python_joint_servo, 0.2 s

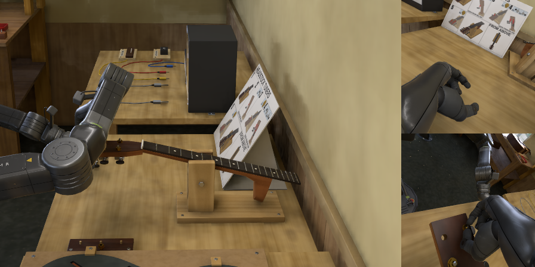R joints 107 11 -73 72 121 -88 -52, 468 62 194, 0 0 -100, -49 87 0, 2, tips 17 34 106, 19 57 107, 7 43 70, -10 41 62, -21 40 57. L joints 40 75 -44 129 25 -37 121, 509 220 56, 39 -73 -56, -88 -47 -1, 21, tips 15 -22 124, 15 -72 126, 6 -44 74, -10 -40 66, -21 -39 59. Torso joints 176. Base. Camera 295 -1468 865, 28 88 -39, 96 -30 2
right.servo_j([1.860, 0.192, -1.272, 1.265, 2.112, -1.528, -0.908])
right.gripper.move(0.002)
right.move_thumb(0.017, 0.034, 0.106)
right.move_index(0.019, 0.057, 0.107)
right.move_middle(0.007, 0.043, 0.070)
right.move_ring(-0.010, 0.041, 0.062)
right.move_little(-0.021, 0.040, 0.057)
left.servo_j([0.694, 1.304, -0.765, 2.259, 0.438, -0.650, 2.114])
left.gripper.move(0.021)
left.move_thumb(0.015, -0.022, 0.124)
left.move_index(0.015, -0.072, 0.126)
left.move_middle(0.006, -0.044, 0.074)
left.move_ring(-0.010, -0.040, 0.066)
left.move_little(-0.021, -0.039, 0.059)
torso.move(0.176)
base.move(0.000, 0.000, 0.000)

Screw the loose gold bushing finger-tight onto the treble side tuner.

right.servo_j([1.881, 0.281, -1.305, 1.426, 2.025, -1.352, -0.599])
right.gripper.move(0.000)
right.move_thumb(0.018, 0.038, 0.105)
right.move_index(0.020, 0.053, 0.106)
right.move_little(-0.021, 0.039, 0.056)
left.servo_j([0.848, 1.413, -0.885, 2.149, 0.856, -0.465, 1.701])
torso.move(0.174)
